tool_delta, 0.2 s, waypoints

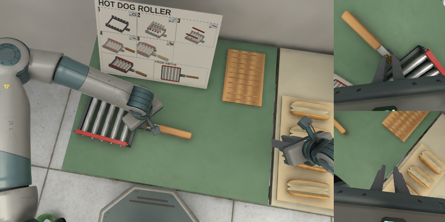R 353 912 180, -13 94 32, 92 0 39, 24. L -80 1031 268, 1 100 0, -76 0 -65, 14. Base. Camera 1911, -1 96 30, 100 1 0

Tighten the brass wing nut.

R501500500500500500500 L499499500500499600510 B499500500
